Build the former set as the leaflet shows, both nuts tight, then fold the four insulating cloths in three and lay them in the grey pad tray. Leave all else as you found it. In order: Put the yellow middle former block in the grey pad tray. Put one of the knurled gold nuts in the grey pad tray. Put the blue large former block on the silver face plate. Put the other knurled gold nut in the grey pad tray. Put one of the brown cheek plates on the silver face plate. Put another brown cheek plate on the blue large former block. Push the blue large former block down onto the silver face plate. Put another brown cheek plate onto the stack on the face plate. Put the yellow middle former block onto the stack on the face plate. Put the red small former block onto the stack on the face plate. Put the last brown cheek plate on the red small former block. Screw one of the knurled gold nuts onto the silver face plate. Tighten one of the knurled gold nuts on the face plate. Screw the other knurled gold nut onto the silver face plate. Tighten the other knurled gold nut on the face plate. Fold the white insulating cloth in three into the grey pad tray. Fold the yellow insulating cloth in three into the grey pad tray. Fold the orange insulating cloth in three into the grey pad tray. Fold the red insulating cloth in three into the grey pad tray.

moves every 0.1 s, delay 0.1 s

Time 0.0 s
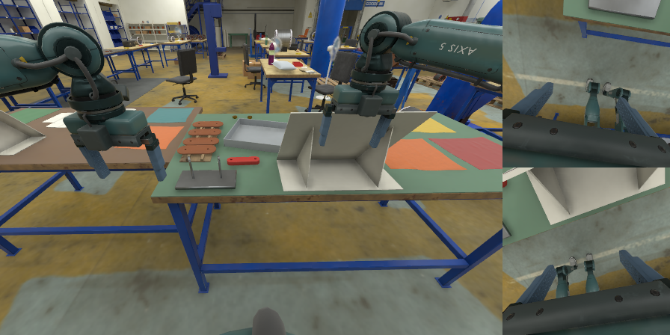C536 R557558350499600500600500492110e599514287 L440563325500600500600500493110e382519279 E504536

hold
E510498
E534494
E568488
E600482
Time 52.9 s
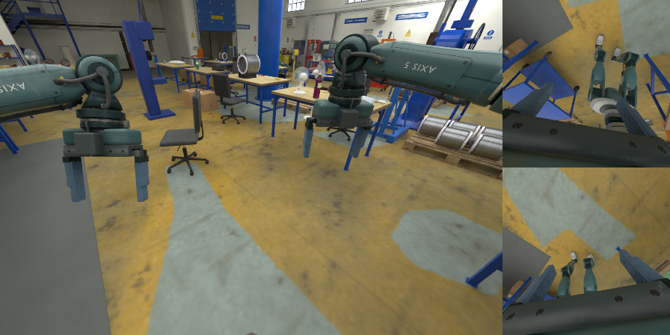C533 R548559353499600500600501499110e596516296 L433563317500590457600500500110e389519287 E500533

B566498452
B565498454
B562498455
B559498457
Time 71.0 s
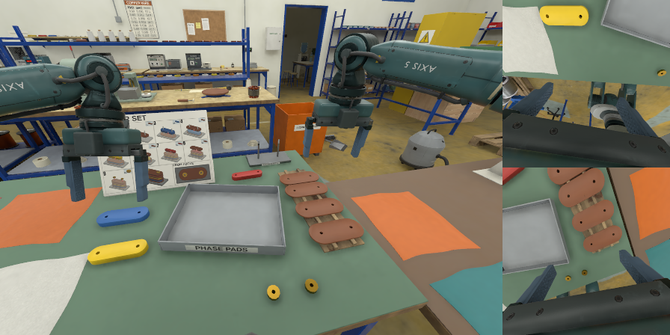C533 R548559353499600500600501499110e594516294 L433563317500590457600500500110e387519281 E500533

hold
hold
E504508
E517526
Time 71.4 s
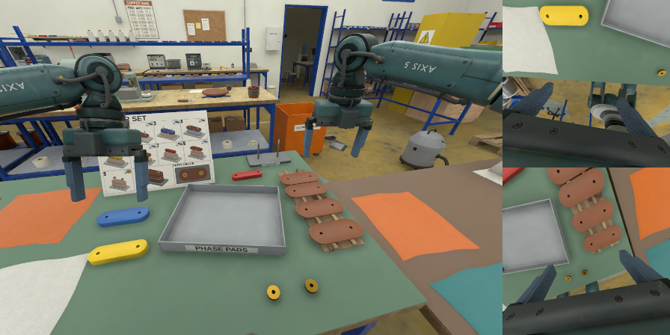C533 R548559353500600500600500499110e594516294 L433563317500590457600500500110e387519281 E500533

E529545
E533549
E523535
hold
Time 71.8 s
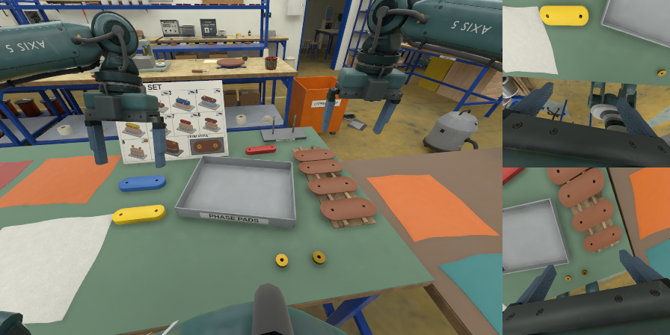C541 R560556349500600500599500490110e600512286 L442560324496590458600500490110e393515293 E506541

hold
hold
hold
hold
hold
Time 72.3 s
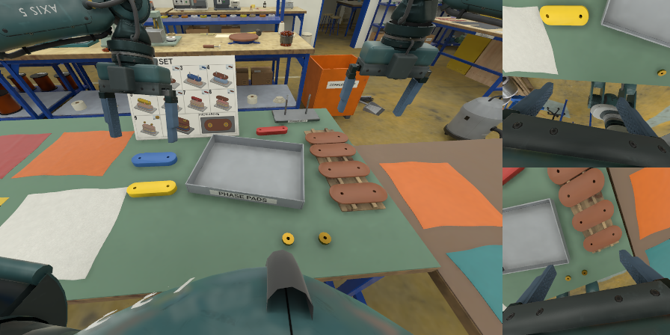C545 R565555347500600500599500486110e602511282 L446559327494590458599500486110e396514298 E508545

R497504496500500500460 L499503501501496501470e499497498
R493508492501499500460 L497507502502492502500e498493495
R490512488502499500460 L495511504503488502500e495497494
R487514485502499500460 L494513505503485502500e492503494
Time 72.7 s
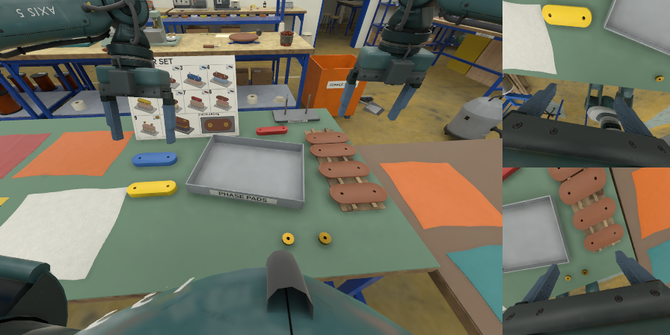C545 R563557345500600501599500486093e604511281 L445561327496591459600502494095e396513297 E508545

R487515484502499500467 L493514504503484503500e491505494
R487516484502499500500 L493514504503484503500e492504494
R487516484502499500500 L493514505504484503500
R486515485501499500500 L493514505504484503500
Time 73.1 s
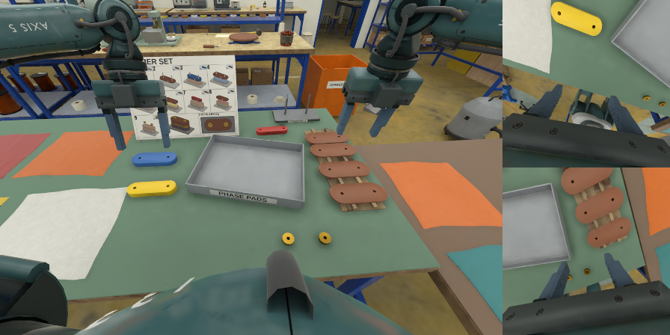C545 R557564337500600504599501488057e607513279 L442567329501593463598506519080e392514294 E508545

R486515484501499500500 L493514505503483503500
R486516484502498500500 L493514505503484503500
R487516484502498500500 L494514504504484503500
R487515485502499500500 L493514505504484504500
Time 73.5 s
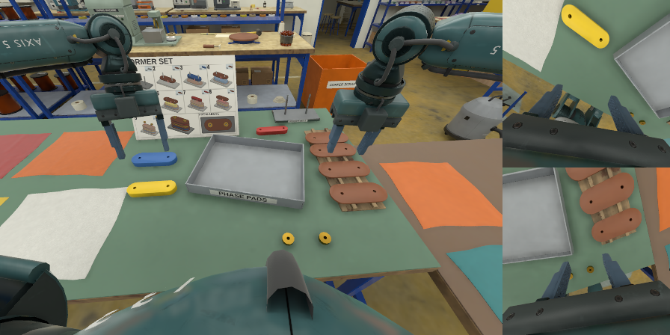C545 R551571330500600507600500490055e609514278 L439573331505595469590509543080e389517292 E508545

R486515484502499500500 L493514505503484503500
R486515484502499500500 L493514505503484503500
R487515484502499500500e498500502 L493514505504484503500
R487515485e497500503 L493514505504484503500
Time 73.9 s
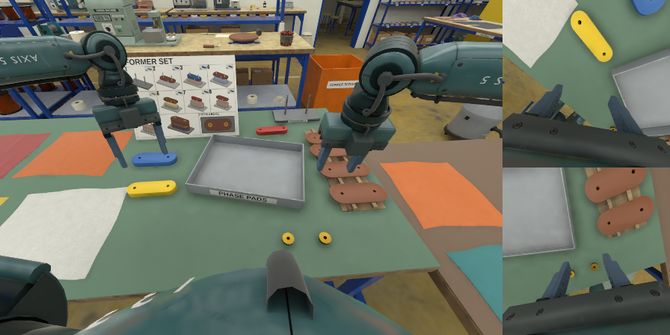C545 R545578323501599510600500491055e609516278 L436579334507597476576511565080e386519289 E508545

R486515484501498500500e497502504 L492514505503484503500
R486516484502498500500e496503505 L492513505503484503500
R487516484502499500500e496502505 L493513505504484503500
R487515484502499500500 L493514505504484503500
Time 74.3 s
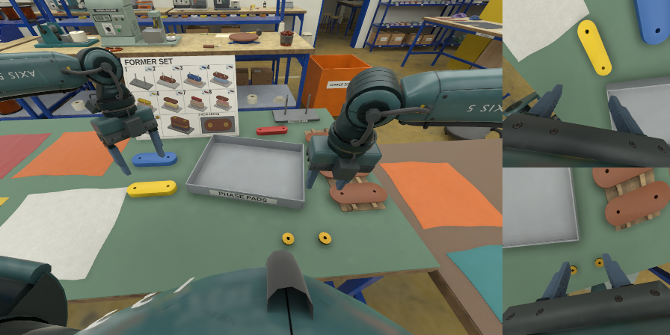C545 R539585316501599513600500494055e608517280 L433586336508598483557510582080e383521287 E508545

R486515484502499500500 L492514505503484503500
R486515484502499500500 L492514505503484504500e495509496
R487515485501499500500 L492514505504484504500
R487516484501498500500 L492514505504484503500
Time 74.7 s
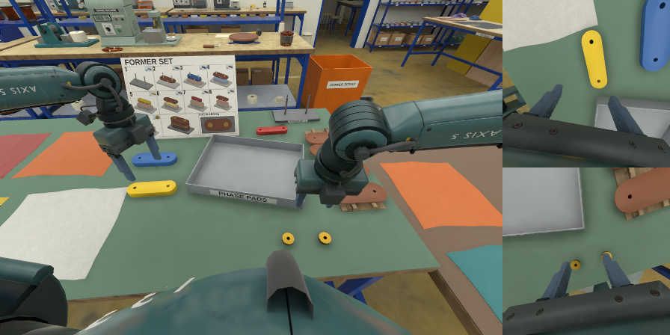C545 R533591309501599516600500495055e605518283 L429592338506599490534508594080e381524285 E508545

R487515484502498500500 L492513505504484503500
R486515484502499500500 L492514504503484503500
R486515485502499500500 L492514504503484503500e497508498
R487515485502499500500 L492513505503485503500e497509498
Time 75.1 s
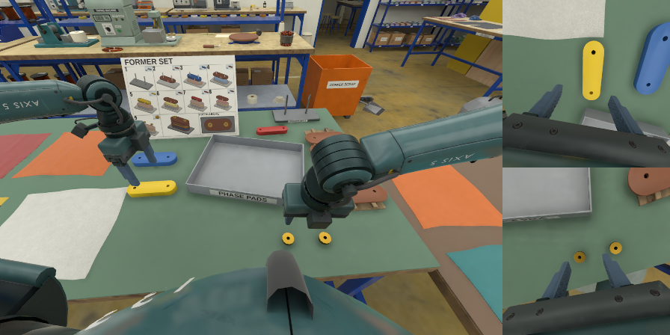C545 R528597303501598518600500497055e600520288 L426597340503600495513504599080e380526284 E508545

R490512488 L494510504503488502500
R493508492501499500500 L496506503502492502500
R496504496 L498503501501496501500
hold
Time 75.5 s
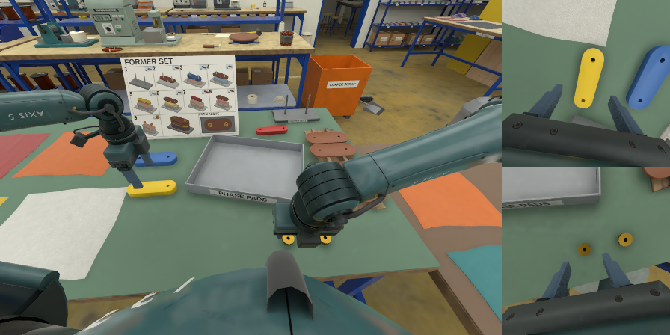C545 R523603298501598521600500499055e594523292 L423602342500600500493500600080e379529284 E508545

hold
hold
R500503501 L500506500
R500508502 L499513500
R500512504 L499520501
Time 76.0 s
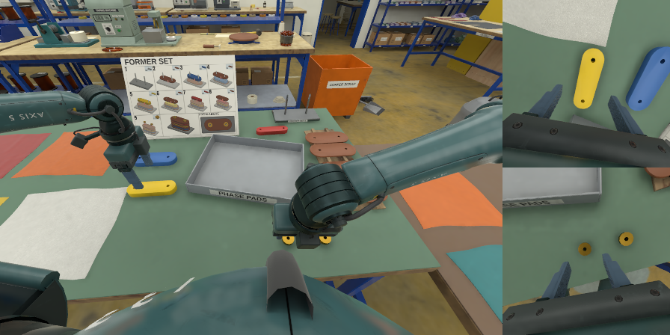C545 R523603298501598521600500499055e594523292 L423603342500600500493500600080e379529284 E508545

R499514505e496506504 L499523502
R499516504e495507504 L499525501
R499515504 L499524500
R500512503 L499520500e501511503
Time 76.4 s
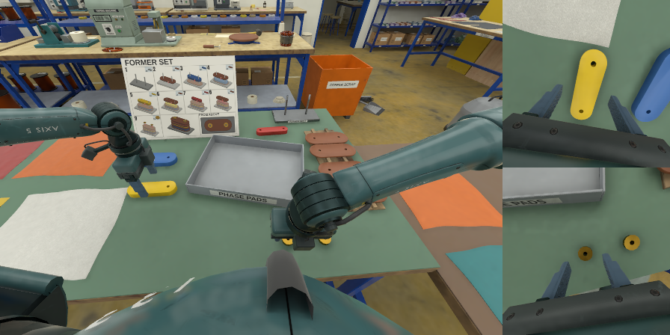C545 R523610299501598521600500499055e592527294 L423613342500600500493500600080e380532286 E508545

R500508502 L500513501e500508501
Le501505502
L500501500
hold
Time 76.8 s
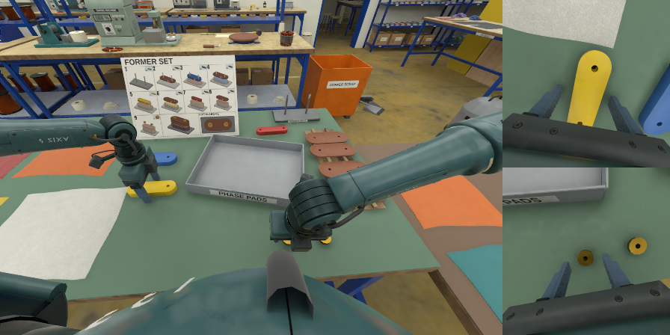C545 R523613300501598521600500498055e591529295 L423619342500600500493500600080e381535287 E508545

hold
R500502501 L500500500500500500460
R500504501 L500500500500500500460
R500506501 L500500500500500500460
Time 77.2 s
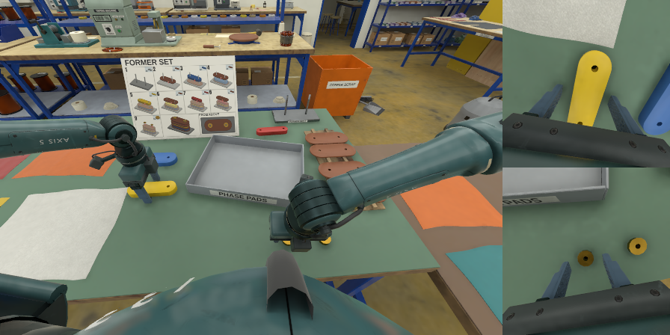C545 R523614301501598521600500498055e591530295 L423619342500600500493500600079e381535287 E508545

R500506501499501501500 L500500500500500500460
R500507502 L500500500500500500460
R500507502500500500500 L500500500500500500460
R499505501 L500500500500500500490
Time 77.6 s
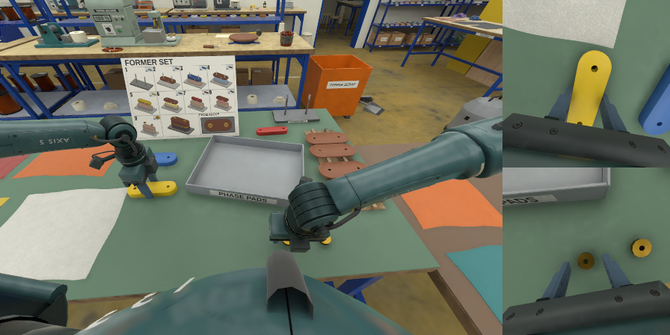C545 R523616301500598520600501498055e592532295 L423619342500600500493500600045e381535287 E508545

R499503501 L500500500500500500490
L500500500500500500490
hold
R500500500
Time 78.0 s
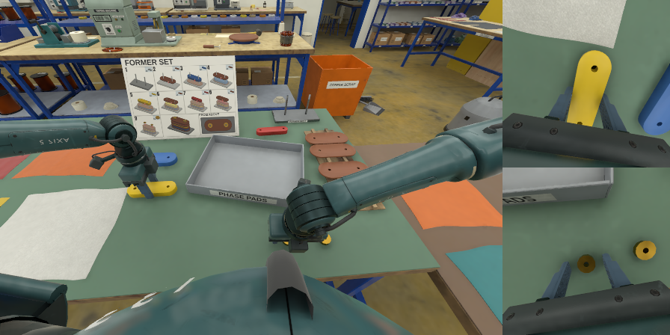C545 R523619302500598520600500498055e591533295 L423619342500600500493500600045e381535287 E508545

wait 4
R500500500500500500460 L500490500
R500500500500500500460 L500479500
R500500500500500500460 L501468500
R500500500500500500460 L503463501
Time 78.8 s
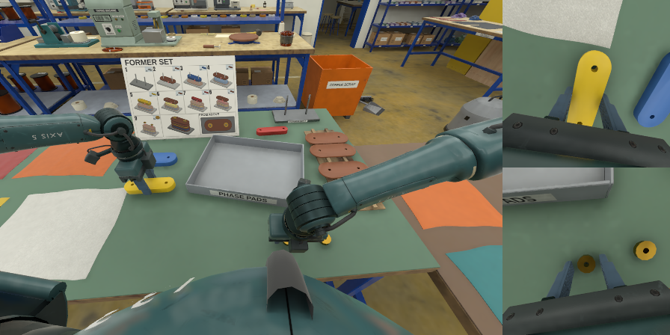C545 R523619302500598520600500498040e591533295 L423613342500600500493500600045e380534286 E508545

R500500500500500500464 L507466504
L513474507
L522482511500501500500
L529489515500502500500
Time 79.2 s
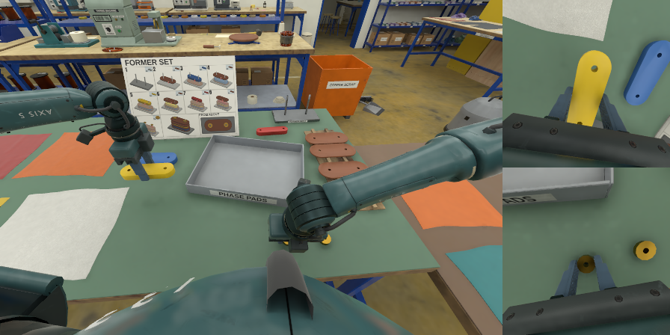C545 R523619302500598520600500498028e591533295 L427600344500600500493500600045e380531286 E508545

L533496517500502500500e524492527
L535499519500502500500e528492528
L537500520500502500500e530494527
L537500519500502500500
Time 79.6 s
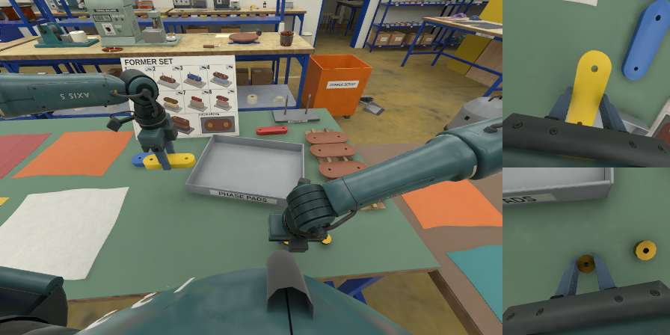C545 R523618302500598520600500498028e591532295 L442598352500600500497500600045e391527297 E508545

L537500519501502500500
L536500519501502500500
L537500519500502499500
L537500519500502500500
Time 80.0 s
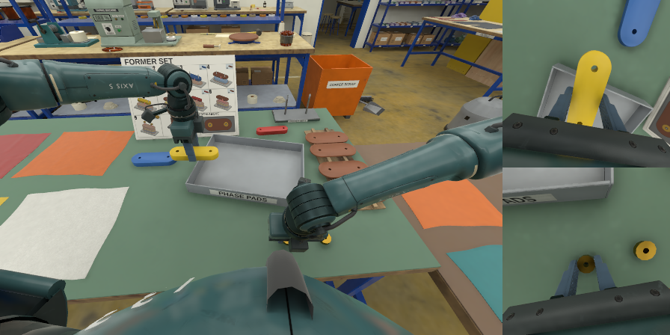C545 R523618302500598520600500498028e591532295 L458598361500600500500500600045e405526308 E508545

L537500519501502500500
L537500519501502500500
L537500519500502500500
L536500518500502500500
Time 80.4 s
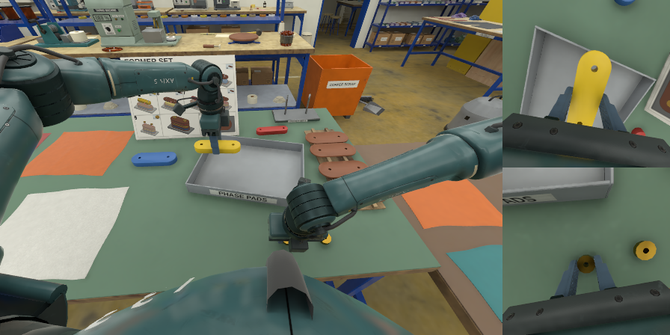C545 R523618302500598520600500498028e591532295 L475598369500600500503500600045e422528316 E508545

L527500514500502500500
L518499510
L509500505
hold
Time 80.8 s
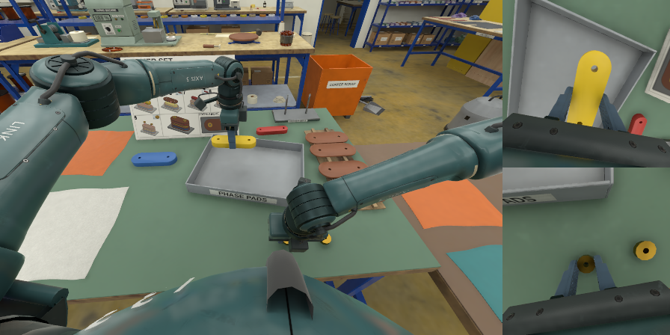C545 R523618302500598520600500498028e591532295 L486598375500600499505501600045e437531319 E508545

hold
hold
hold
R500495499 L500504501
R500489499 L500510501
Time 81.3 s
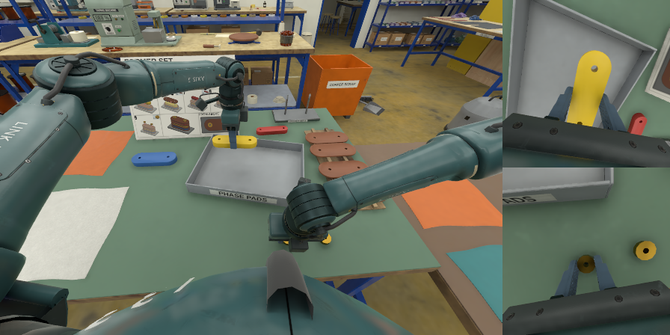C545 R523618302500598520600500498028e591532295 L486598375500600500505500600045e438532319 E508545

R500484500 L500516500
R500481500 L500520499501500499500
R500479500 L500522499
R500478500 L500521500
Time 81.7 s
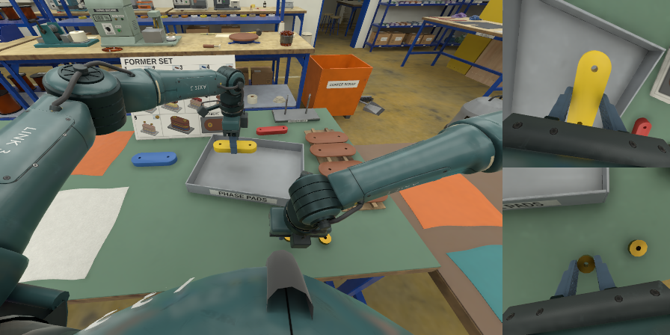C545 R523612302500598520600500498028e592528294 L486605375500600500505500600045e438535319 E508545

R500478501 L501522500
R500480501 L501521500500501500500
R500484500 L500516500
R500489499 L500510501
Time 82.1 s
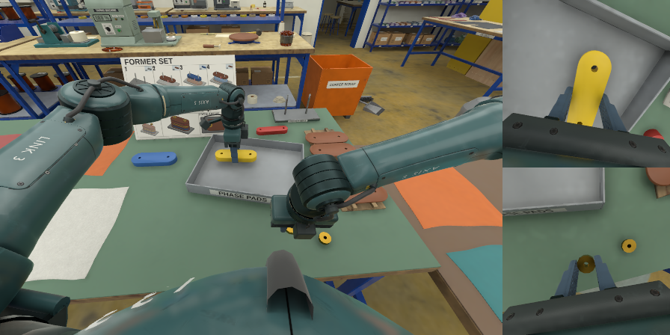C545 R523602302500598520600500498028e594523292 L486615375500600500505500600045e439540319 E508545

R500495499 L500505500
hold
hold
hold
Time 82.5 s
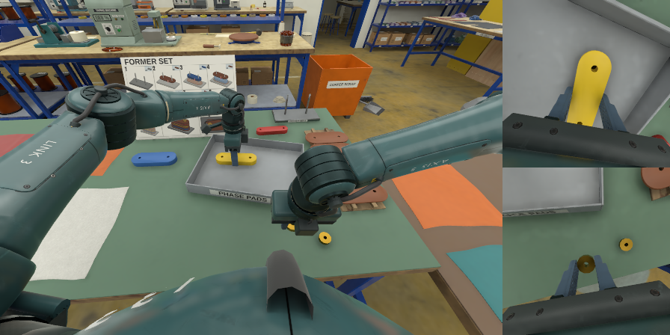C545 R523599301500598520600500498028e594521291 L486618375500600500506500600045e440542319 E508545

L500500500500499500537
L500500499
hold
hold
hold
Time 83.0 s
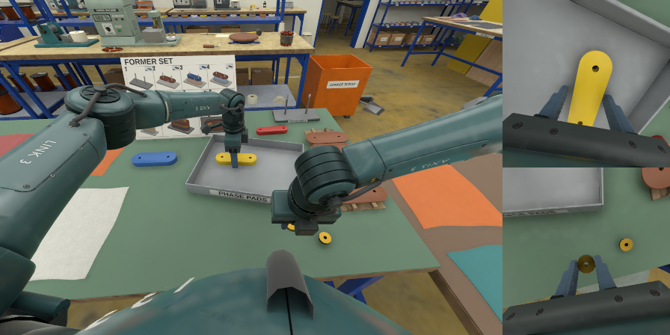C545 R523599302500598520600500498028e594521291 L486618375500600500505500600062e439542319 E508545

hold
hold
R500499510 L499490500e499490501
R499498520e499497500 L499478500
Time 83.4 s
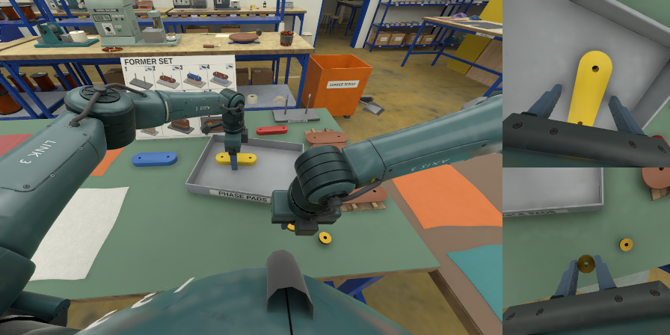C545 R523599302500598520600500498028e594521291 L486618375500600500505500600082e439542319 E508545

R499497529501500500500e497497501 L498468500500501500500
R498497535 L493466500
R498498538 L484472501499500500500
R497498539 L474482500499499500500
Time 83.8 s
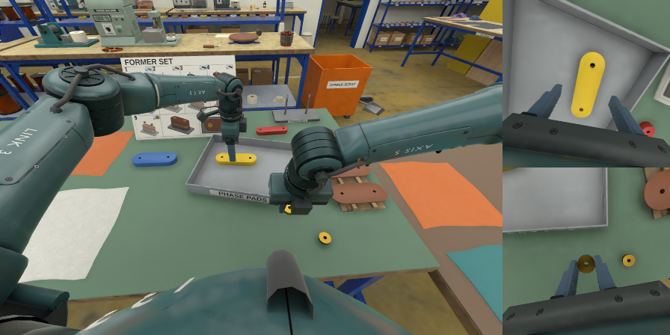C545 R522599314500598521600500498028e593521292 L484606375500600500506499600082e437534319 E508545

R497499539 L464491501500498500500
R497500538 L459498501500498500500
R497500538 L457501501
R497499538 L456500501500498500500
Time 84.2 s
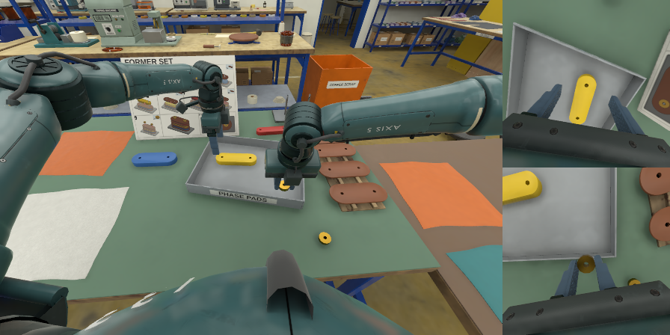C545 R521598331500598521600501498028e589524295 L470601375500600500503500600082e425531317 E508545

R497500538 L456500501
R497500538 L456500500500498500500
R497500538501500499500 L456500500
R497499538 L456500501500499501500
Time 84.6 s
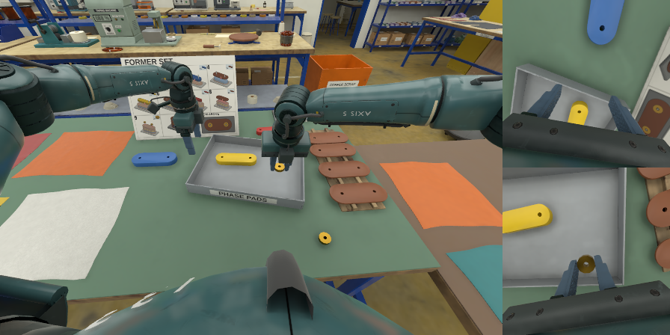C545 R519598348500598520600501498028e582527298 L450601375501600500501500600082e412531312 E508545

R497499539 L456501501500498501500
R498501538 L456501501
R498503535 L456501501499498500500
R497507531 L457501501
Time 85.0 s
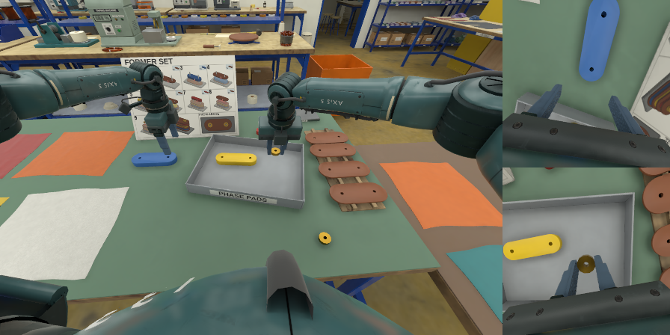C545 R518598365500598521600500498028e572532302 L431601376500600500499500600082e403532307 E508545

R498515524 L462506500500498500500
R499522516 L470512500
R500522508 L483517500e498505499
R500517502 L495517501
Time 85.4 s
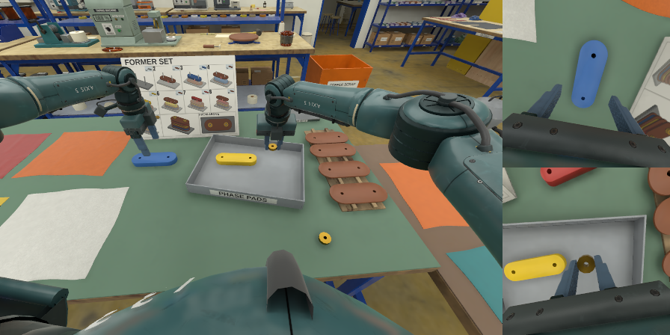C545 R517605375500598521600500498028e561539303 L414604376500600500496500600082e398535304 E508545

R500510500 L500510500
L500503500
hold
hold
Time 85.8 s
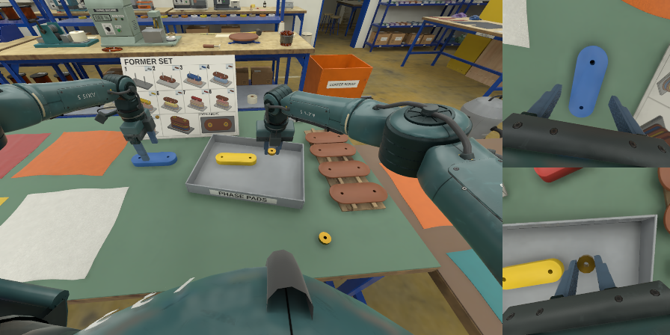C545 R517609376500598521600500498028e559542303 L413608376500600500496500600082e398536305 E508545

R500502500 L500504500
R500506500 L500509500
R500509499 L500513500
R500511499499500500500 L500515500
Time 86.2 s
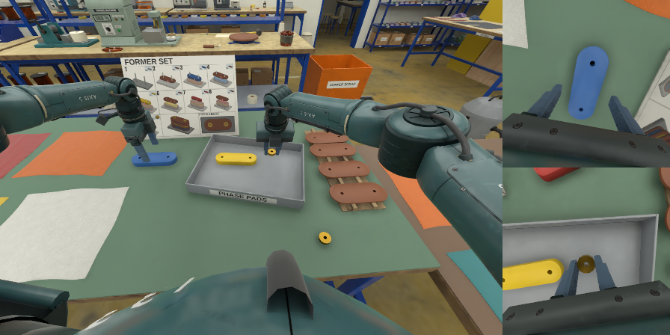C545 R517610376500598521600500498028e559542303 L412610376500600500496500600082e398537305 E508545

R500512499 L500516499500499500500
R500511500 L500515500
R500509500 L500513500
R500507500 L500509500
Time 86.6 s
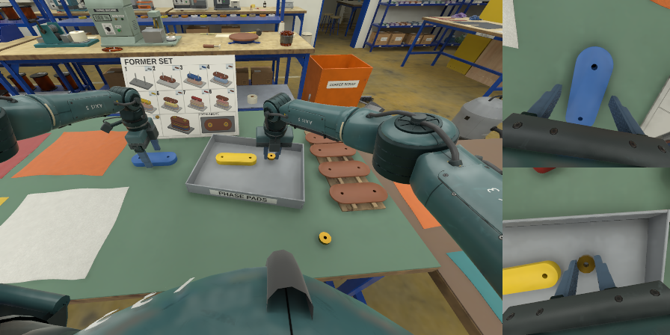C545 R517615376500598521600500498028e558545303 L412617376500600499495501600082e399540306 E508545

R500503500
L500501500
hold
hold
R500501500500500500519 L500500500500500500460
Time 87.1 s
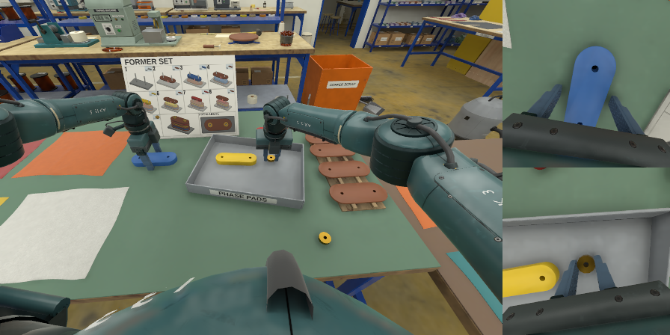C545 R517617376500598521600500498028e557546303 L412619376500600500495500600082e400541306 E508545

L500500500500500500460
L500500500500500500460
L500500500500500500460
L500500500500500500460
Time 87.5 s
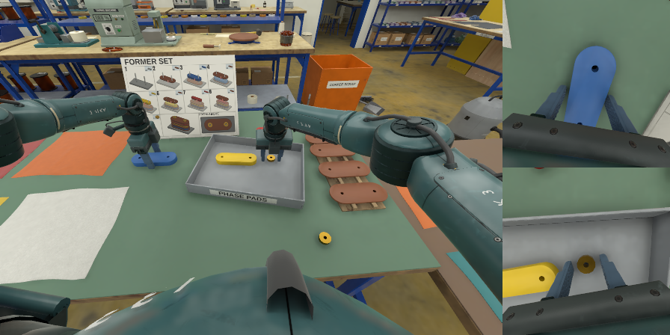C545 R517617376500598521600500498046e557546303 L412619376500600500495500600068e400541306 E508545

L500500500500500500460
L500500500500500500490
L500500500500500500490
L500500500500500500490
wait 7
R500490499 L500493500
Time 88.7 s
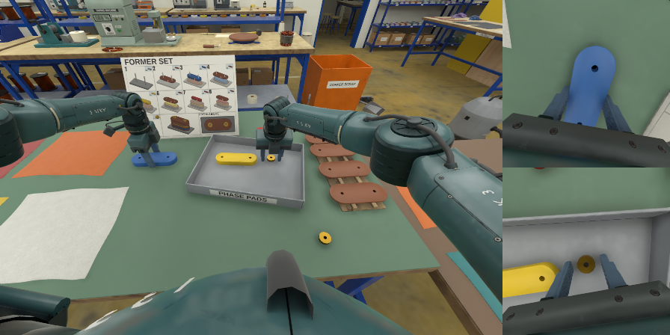C545 R517617376500598521600500498047e557546303 L412619376500600500495500600055e400541306 E508545

R500479498 L500485500
R500469497 L500477500
R501464494 L500472499
R504469487e519474499 L502472497
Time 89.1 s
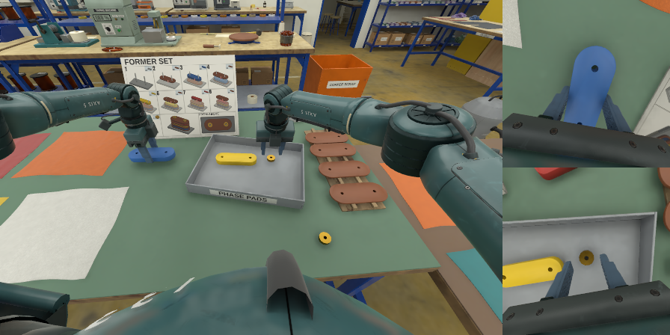C545 R517607375500598521600500498047e560541303 L412612376500600500495500600055e399539305 E508545

R507478479 L503473495
R511489472 L505477491500501500500
R514496465 L507480487500502500500
R514500461 L509482483500502500500
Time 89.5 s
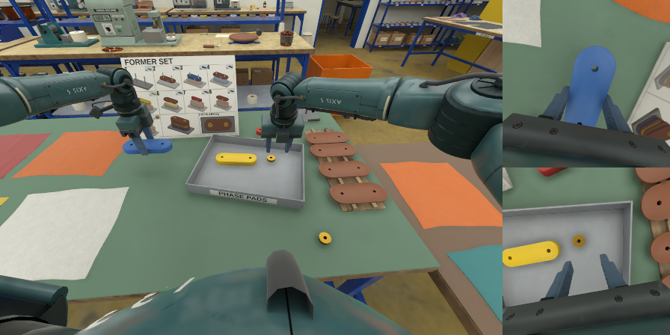C545 R521599364500598521600500498047e572532301 L414602373500600500496500600055e395533302 E508545

R515501460 L511484480500502500500
R515501460 L512486478500502500500
R515501460 L511486478500502500500
R515501461 L511486478500502500500e490491488
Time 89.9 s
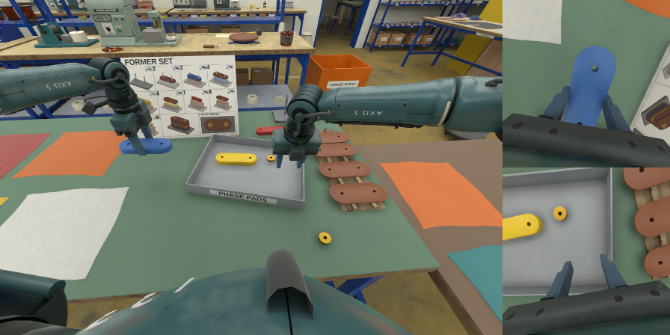C545 R528599347500598521600500498047e587527296 L419595364500600500499500600055e389530297 E508545

R515502460 L512487477499502500500
R515502460 L513487477499502500500
R515501460 L512487477500502500500
R514500461 L512486478500502500500
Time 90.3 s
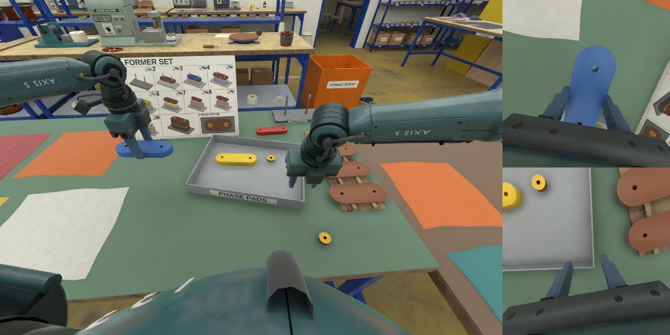C545 R534600329500598521600500498047e599525289 L424589354500600500502500600055e385527291 E508545

R515501460 L512486478500502500500
R515502460e520496482 L512486478500502499500
R515502462e518496482 L512487477499502499500
R514504465 L511486477499502500500
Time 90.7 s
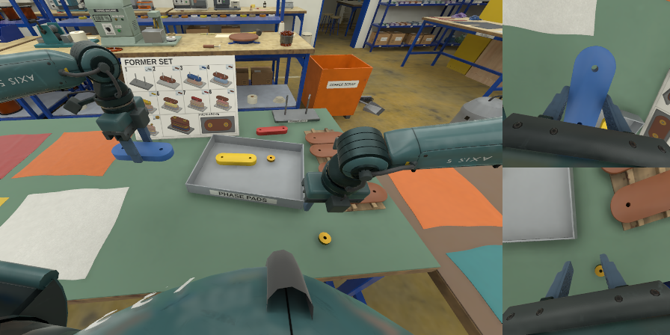C545 R541600312501598521600500498047e609523281 L430583344500600501505499600055e382526287 E508545

R512509470 L512486478500503501500
R508519481 L512486478500503500500
R505527491 L511488478
R503526497 L509490483500501500500
